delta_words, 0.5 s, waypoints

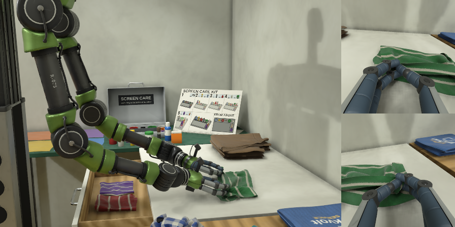R 182 493 1264, 95 31 -2, -2 0 -100, 0, tips 0 -1 142, 12 3 146, -12 10 144. L 185 492 1440, 95 32 -2, -2 -1 -100, 0, tips 0 4 144, 12 -5 146, -12 3 144. Base. Camera 1326, 0 17 99, 100 2 0

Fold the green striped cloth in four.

R left 1 tipaway 0t500504496i500495495m500494498 L left 2 away 1 tipaway 0 open 1t500492493i500507494m500499496 B500500500
